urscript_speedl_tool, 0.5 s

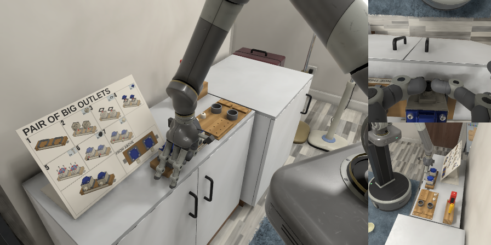R 0 622 644, 0 100 0, -62 0 -78, 6, tips 0 -17 158, 30 101 173, 0 12 160, -30 106 171. Base. Camera 674, 0 58 81, 100 1 0

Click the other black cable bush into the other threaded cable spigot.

speedl(in_tool([-0.012, 0.002, 0.000, 0.00, 0.00, 0.00]), a=5)
rq_move(255)
set_thumb([0.000, 0.026, -0.019])
set_index([0.000, -0.016, 0.007])
set_middle([0.000, -0.036, -0.032])
set_ring([0.000, -0.007, 0.006])
set_base([0.000, 0.000, 0.000])
